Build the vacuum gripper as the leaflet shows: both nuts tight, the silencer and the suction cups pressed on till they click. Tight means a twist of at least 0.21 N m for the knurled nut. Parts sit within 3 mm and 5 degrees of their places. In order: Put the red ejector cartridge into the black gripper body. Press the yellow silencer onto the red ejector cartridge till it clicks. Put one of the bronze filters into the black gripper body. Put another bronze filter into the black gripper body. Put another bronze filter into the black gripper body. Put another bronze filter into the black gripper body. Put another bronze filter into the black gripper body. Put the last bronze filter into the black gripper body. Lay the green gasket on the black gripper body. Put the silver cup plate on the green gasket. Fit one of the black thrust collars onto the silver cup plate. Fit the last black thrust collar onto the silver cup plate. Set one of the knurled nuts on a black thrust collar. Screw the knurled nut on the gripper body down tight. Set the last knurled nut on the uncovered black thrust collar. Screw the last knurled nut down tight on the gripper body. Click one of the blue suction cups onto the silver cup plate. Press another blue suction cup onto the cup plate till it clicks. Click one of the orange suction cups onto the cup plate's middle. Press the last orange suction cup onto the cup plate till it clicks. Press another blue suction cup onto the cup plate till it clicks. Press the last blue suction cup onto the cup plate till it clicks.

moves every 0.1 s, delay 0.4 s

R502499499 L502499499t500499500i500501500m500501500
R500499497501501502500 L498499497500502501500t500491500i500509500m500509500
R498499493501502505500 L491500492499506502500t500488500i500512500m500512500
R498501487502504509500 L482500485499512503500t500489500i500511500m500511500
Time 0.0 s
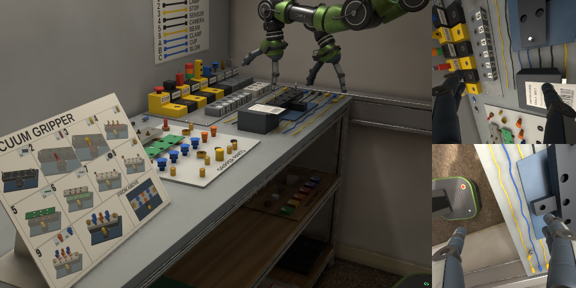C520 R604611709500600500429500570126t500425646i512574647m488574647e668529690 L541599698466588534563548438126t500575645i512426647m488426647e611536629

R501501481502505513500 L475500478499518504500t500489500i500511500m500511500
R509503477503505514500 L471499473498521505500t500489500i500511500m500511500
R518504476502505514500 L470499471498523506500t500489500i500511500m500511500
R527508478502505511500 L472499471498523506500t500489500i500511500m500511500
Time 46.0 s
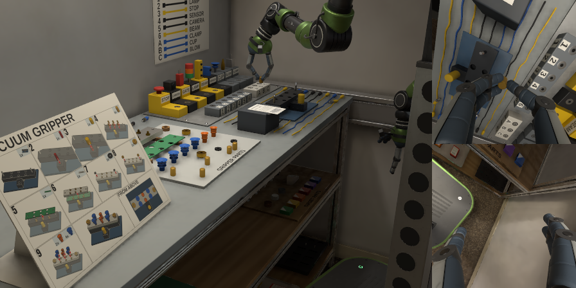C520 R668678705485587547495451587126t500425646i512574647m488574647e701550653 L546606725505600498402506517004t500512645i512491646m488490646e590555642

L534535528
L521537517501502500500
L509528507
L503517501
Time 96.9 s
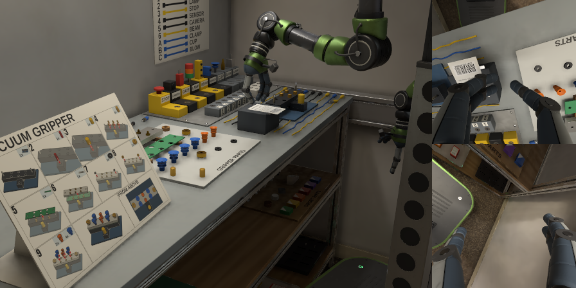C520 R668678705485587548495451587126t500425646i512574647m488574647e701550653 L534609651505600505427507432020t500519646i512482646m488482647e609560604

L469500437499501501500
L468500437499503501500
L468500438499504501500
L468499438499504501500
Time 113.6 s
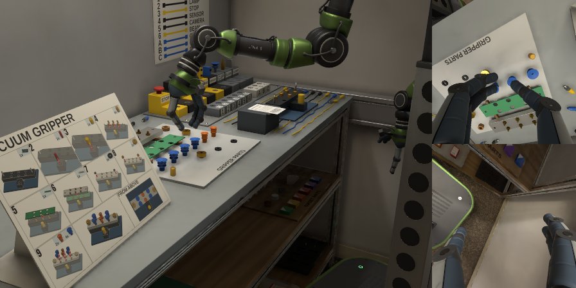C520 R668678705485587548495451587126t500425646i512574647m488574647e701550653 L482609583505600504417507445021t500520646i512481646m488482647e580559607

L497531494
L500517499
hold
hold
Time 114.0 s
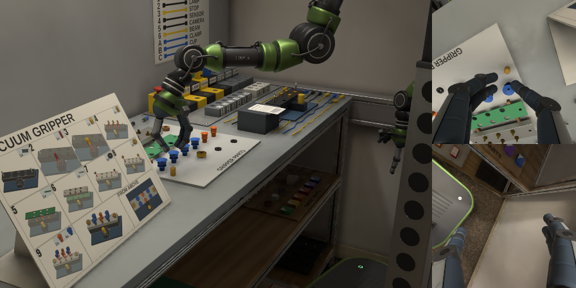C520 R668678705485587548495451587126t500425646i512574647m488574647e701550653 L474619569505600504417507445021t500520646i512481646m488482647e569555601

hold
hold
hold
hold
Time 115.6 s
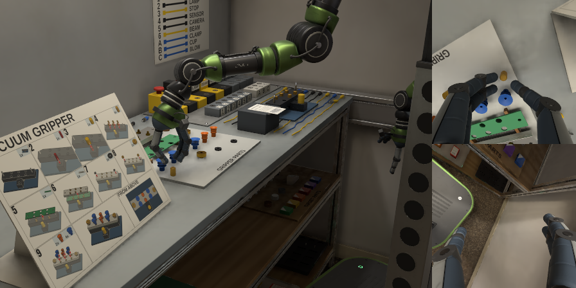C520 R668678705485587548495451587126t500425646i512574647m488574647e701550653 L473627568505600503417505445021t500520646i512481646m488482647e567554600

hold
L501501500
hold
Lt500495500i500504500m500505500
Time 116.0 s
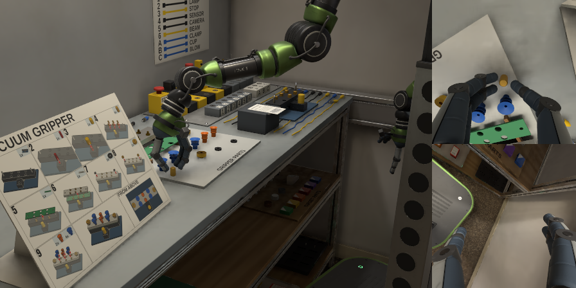C520 R668678705485587548495451587126t500425646i512574647m488574647e701550653 L474633568505600503417506445021t500520646i512481646m488482647e565553600

Lt500494500i500505500m500506500
Lt500494499
Lt500494499i500505500m500506499
Lt500494500i500505500m500506500
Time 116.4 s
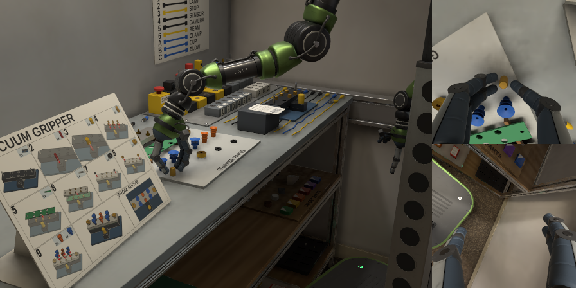C520 R668678705485587548495451587126t500425646i512574647m488574647e701550653 L474634568505600503417506445021t500520646i512481646m488482647e565553600

Li500505500
Lt500499499i500501499m500501499
Lt500496497i500503498m500503498
Lt500492496i500505498m500505497
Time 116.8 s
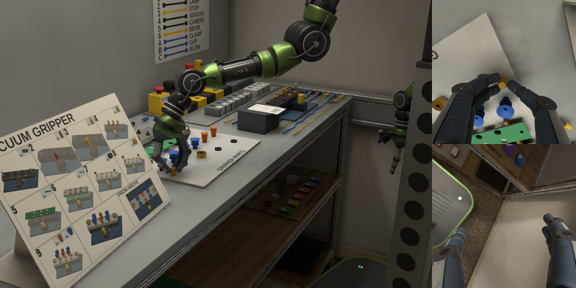C520 R668678705485587548495451587126t500425646i512574647m488574647e701550653 L474634568505600503417506445009t500514645i512486646m488488647e565553600

Lt500492496i500506498m500506497
Lt500492497
Li500506498m500506498
hold
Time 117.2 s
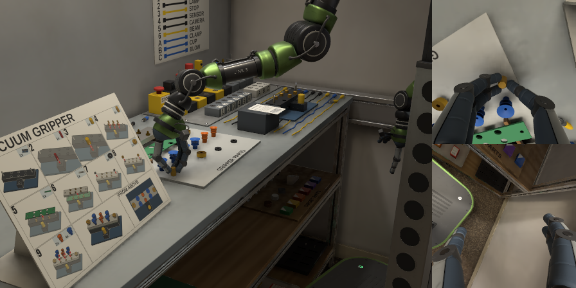C520 R668678705485587548495451587126t500425646i512574647m488574647e701550653 L474634568505600503417506445007t500513646i512488647m488489647e565553600

L501492501
L501480501
L502464502
L503449504
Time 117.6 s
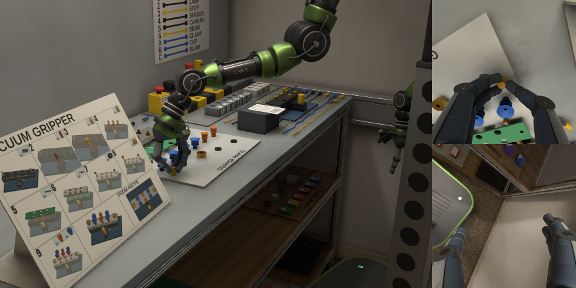C520 R668678705485587548495451587126t500425646i512574647m488574647e701550653 L474634568504600503417505445005t500511645i512488646m488490646e565553600

L508442511500501500500
L516442523
L524452535500502500500
L530467547500502499500
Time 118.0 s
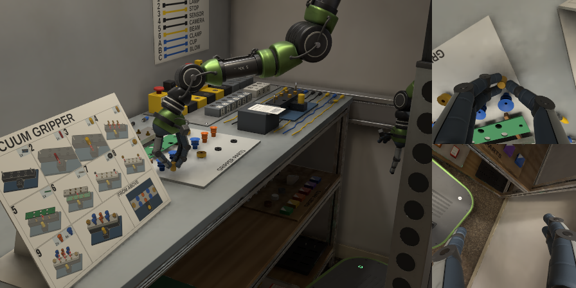C520 R668678705485587548495451587126t500425646i512574647m488574647e701550653 L474631568504600503417505445005t500511645i512488646m488490646e567554601

L535481554500502499500
L537491558501502499500
L538497558
L538499559501502500500
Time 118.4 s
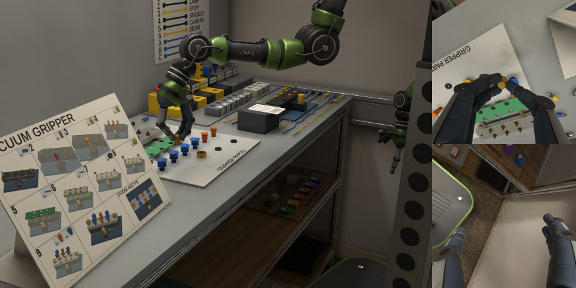C520 R668678705485587548495451587126t500425646i512574647m488574647e701550653 L476613572504600503416505446004t500511645i512488646m488490646e574557604

L538500559
L538500558500502500500
L538500558
L537500558500502499500
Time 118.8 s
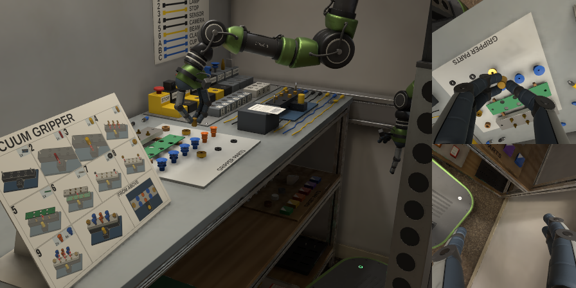C520 R668678705485587548495451587126t500425646i512574647m488574647e701550653 L487606590504600503415505448004t500511645i512488646m488490646e586560609

L537500559501502499500
L537500558501502499500
L537500558
L537499558501502500500
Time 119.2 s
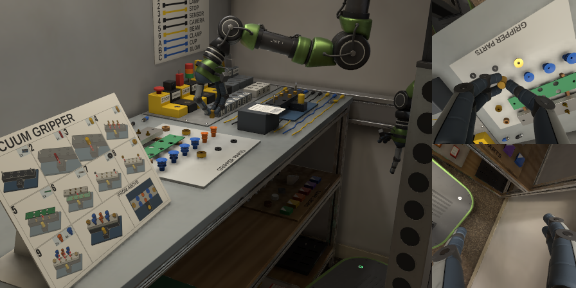C520 R668678705485587548495451587126t500425646i512574647m488574647e701550653 L501606612504600502414504450004t500511645i512488646m488490646e599561611

L537500559
L537500559501502499500
L537500559
L537500559501502499500
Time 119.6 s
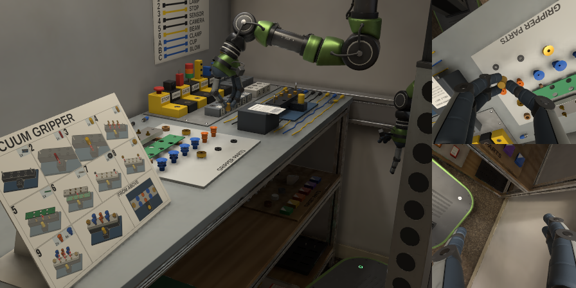C520 R668678705485587548495451587126t500425646i512574647m488574647e701550653 L511606629504600502413505451004t500511645i512488646m488490646e606561609

L536500559
L537500559501502500500
L537500559
L537499559500502499500i500507497m500507497
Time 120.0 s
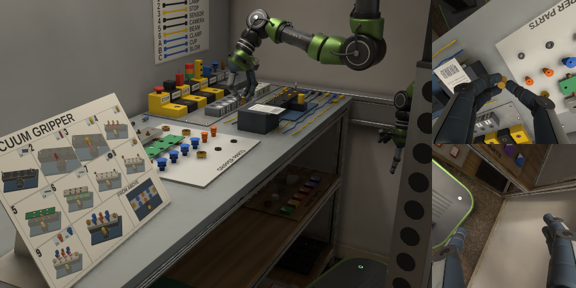C520 R668678705485587548495451587126t500425646i512574647m488574647e701550653 L525606652504600502412505453004t500511645i512488646m488490646e606561607

L537499559500502499500
L537499559
L537500559501502499500
L537500559
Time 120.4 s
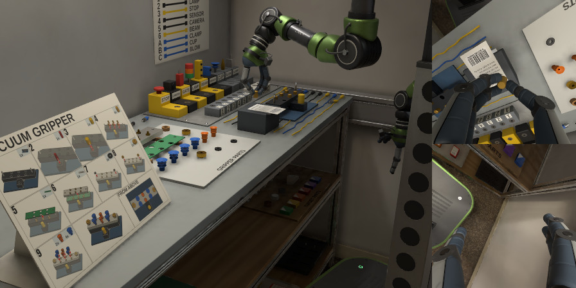C520 R668678705485587548495451587126t500425646i512574647m488574647e701550653 L537606671503600503411504455004t500511645i512488646m488490646e602561610

L537501559501502499500
L537503559
L534513554
L530527548500501499500
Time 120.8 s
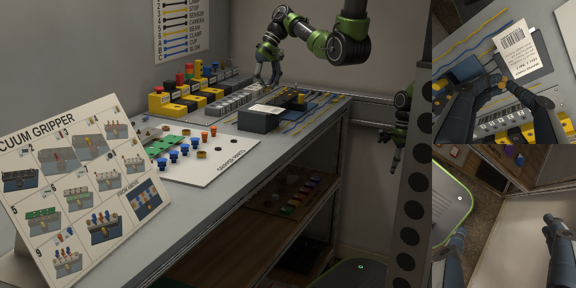C520 R668678705485587548495451587126t500425646i512574647m488574647e701550653 L549606691504600502410504457004t500511645i512488646m488490646e597561619

L523536535
L514536521
L507528509
L502516502
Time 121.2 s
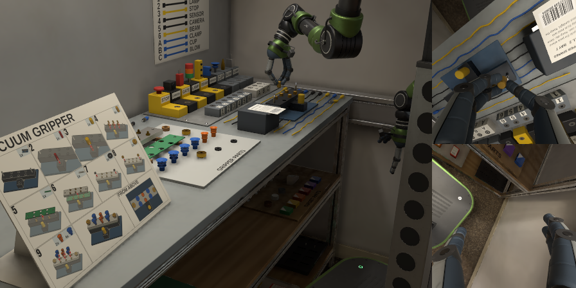C520 R668678705485587547495451587126t500425646i512574647m488574647e701550653 L559607709504600502409505458004t500511645i512488646m488490646e595558634

hold
hold
hold
hold
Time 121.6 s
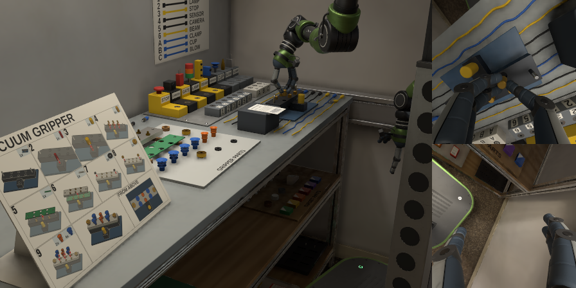C520 R668678705485587547495451587126t500425646i512574647m488574647e701550653 L566619721505600502409505459004t500511645i512488646m488490646e595556642

hold
hold
hold
hold
L500500498
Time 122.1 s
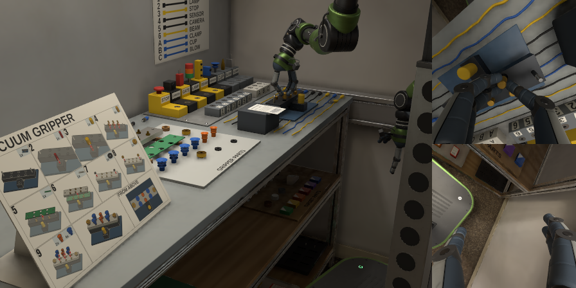C520 R668678705485587547495451587126t500425646i512574647m488574647e701550653 L566621721505600502409505459004t500511645i512488646m488490646e595555642

hold
L500500498
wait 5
L500500499501500499500
L499500499502500498500
L499501498502500496500
L499502498
L499503499501500497500
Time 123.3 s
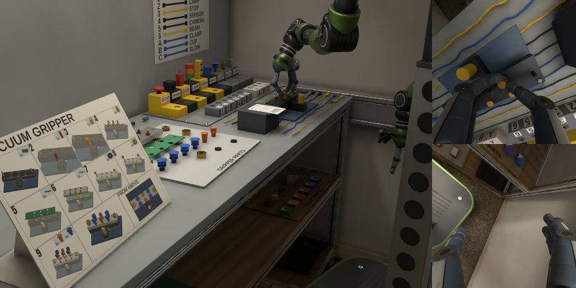C520 R668678705485587547495451587126t500425646i512574647m488574647e701550653 L566621720505600502409505459004t500511645i512488646m488490646e595556642

L499504499
L500504499
L500505499
L501505499
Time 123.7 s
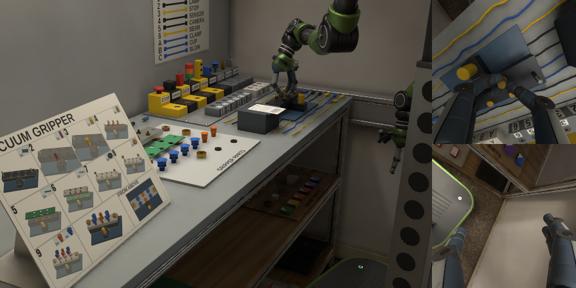C520 R668678705485587547495451587126t500425646i512574647m488574647e701550653 L566622720508600504409509459004t500511645i512488646m488490646e595556641

L500505499
L500503499
L500502499
hold
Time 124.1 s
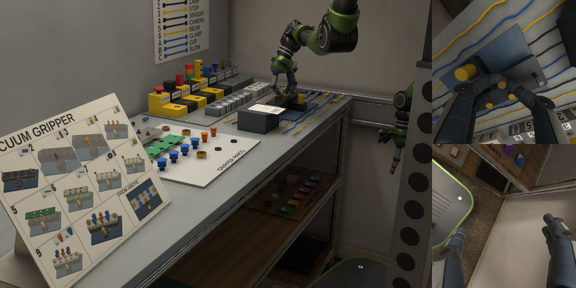C520 R668678705485587547495451587126t500425646i512574647m488574647e701550653 L566623720510599504409511459004t500511645i512488646m488490646e595556641

hold
hold
Lt500497499i500503499m500503499
Lt500499500i500501500m500501500
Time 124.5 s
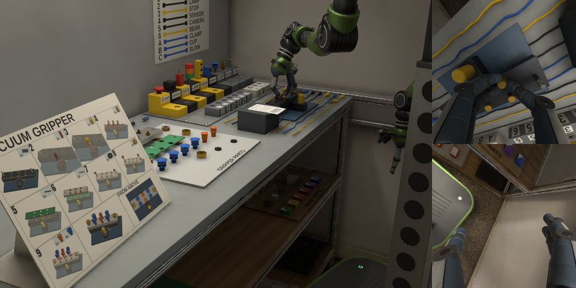C520 R668678705485587547495451587126t500425646i512574647m488574647e701550653 L566625720510599504409511459004t500511645i512488646m488490646e595556641

Lt500502500i500498500m500498500
Lt500503500i500497500m500497500
Lt500504500i500496500m500496500
Lm500497500
Lt500503500
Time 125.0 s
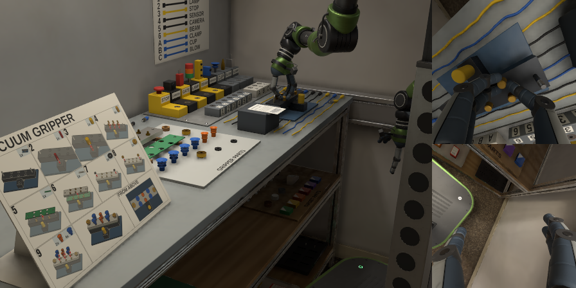C520 R668678705485587547495451587126t500425646i512574647m488574647e701550653 L566625720510599504409511459005t500511645i512488646m488490646e595556641

Lt500503500i500500499
hold
Li500501500
L500493499
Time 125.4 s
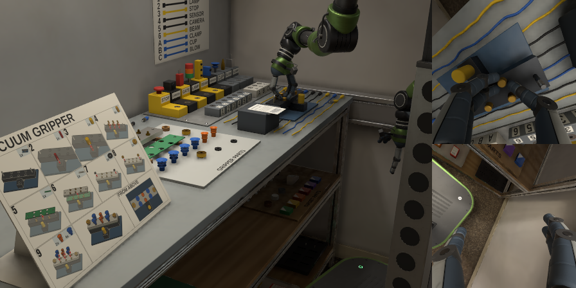C520 R668678705485587547495451587126t500425646i512574647m488574647e701550653 L566625720510599504409511459011t500514645i512484647m488486647e595556641

L500481499t500502501
L498470499500504501500t500510501i500491500m500490500
L495464499500511502500t500518501i500482500m500481500
L488467497499517502500t500523500i500476500m500475500
L478473495499521502500t500517500i500482500m500481500
L470481494499523502500
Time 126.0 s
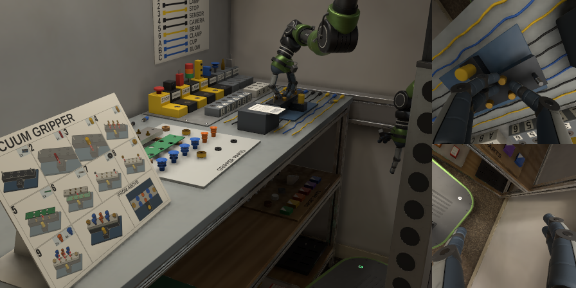C520 R668678705485587547495451587126t500425646i512574647m488574647e701550653 L566622720510599505409511459015t500517645i512484646m488485647e595556641

L464488493500524503500
L462493493500524503500
L462496492500523503500
L462497492500523503500
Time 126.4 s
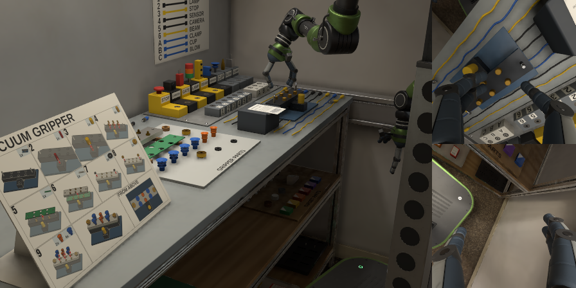C520 R668678705485587547495451587126t500425646i512574647m488574647e701550653 L561611719508600502403508477060t500539646i512462647m488462647e595557639

L462499492501523503500
L462499492501524504500
L462499492501524503500
L462499492501524503500
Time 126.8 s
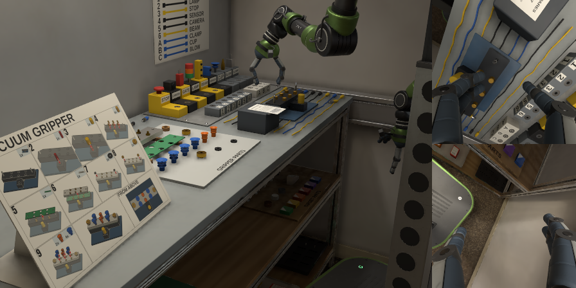C520 R668678705485587547495451587126t500425646i512574647m488574647e701550653 L550609717506600500400506501064t500541646i512460646m488460647e593557636

L461499492502523503500
L463500492502519503500
L466499492501512502500
L474499494
